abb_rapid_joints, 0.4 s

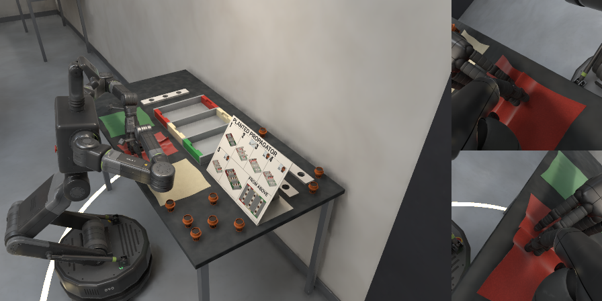R joints 86 38 -84 136 85 -61 -6, 275 -17 17, 1 -4 -100, -20 98 -4, 95, tips 15 -7 124, 24 101 125, 6 105 125, -10 40 66, -22 39 60. L joints 80 65 -77 143 97 -62 -27, 266 132 17, 0 4 -100, 17 98 4, 94, tips 15 7 124, 24 -100 125, 7 -104 125, -10 -40 66, -21 -39 60. Torso joints 177. Base. Camera 140 -1580 1157, 29 76 -59, 93 -36 1
T_ROB_R: MoveAbsJ [86.4,38.5,-83.6,135.6,85.0,-61.4,-6.4], vmax, fine, tool0;
T_ROB_R: g_MoveTo 95.2;
T_ROB_R: Set_thumb [15.1,-7.1,123.8];
T_ROB_R: Set_index [23.6,101.1,125.3];
T_ROB_R: Set_middle [6.2,105.1,125.1];
T_ROB_R: Set_ring [-9.6,40.4,66.2];
T_ROB_R: Set_little [-21.7,38.7,60.0];
T_ROB_L: MoveAbsJ [80.2,65.3,-76.5,142.6,96.9,-62.3,-27.1], vmax, fine, tool0;
T_ROB_L: g_MoveTo 94.0;
T_ROB_L: Set_thumb [14.8,7.1,124.0];
T_ROB_L: Set_index [24.0,-100.2,125.3];
T_ROB_L: Set_middle [6.5,-103.5,125.0];
T_ROB_L: Set_ring [-10.1,-40.4,66.1];
T_ROB_L: Set_little [-21.3,-39.0,59.6];
Set_torso [177.1];
Set_base [0.0,0.0,0.0];

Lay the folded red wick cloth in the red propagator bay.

T_ROB_R: MoveAbsJ [88.6,38.6,-81.7,135.8,88.3,-63.1,-6.1], vmax, fine, tool0;
T_ROB_R: g_MoveTo 53.1;
T_ROB_R: Set_thumb [15.1,16.7,124.1];
T_ROB_R: Set_index [23.6,80.2,125.5];
T_ROB_R: Set_middle [6.2,83.7,125.2];
T_ROB_R: Set_ring [-9.6,40.7,65.9];
T_ROB_R: Set_little [-21.5,38.7,60.1];
T_ROB_L: MoveAbsJ [82.5,65.8,-74.5,143.0,100.5,-64.4,-26.7], vmax, fine, tool0;
T_ROB_L: g_MoveTo 53.0;
T_ROB_L: Set_thumb [14.8,-16.6,124.3];
T_ROB_L: Set_index [24.0,-79.5,125.6];
T_ROB_L: Set_middle [6.4,-82.6,125.0];
T_ROB_L: Set_ring [-10.2,-40.8,66.0];
T_ROB_L: Set_little [-20.6,-39.0,59.3];
